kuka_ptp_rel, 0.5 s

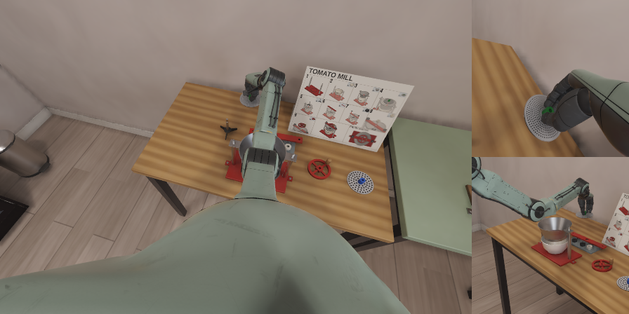R joints -2 44 59 22 -61 -30, 860 112 117, 14 8 -99, 87 47 16, 12, tips 20 40 149, 27 71 150, 5 72 150, -17 66 145. Torso joints 637. Camera 97 15 802, 51 11 -85, 22 -98 0

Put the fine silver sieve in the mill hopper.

PTP_REL {A1 0.01, A2 -0.04, A3 -0.16, A4 0.05, A5 0.17, A6 -0.09}
GRIP(0.0)
SET_torso({t1 37.9})
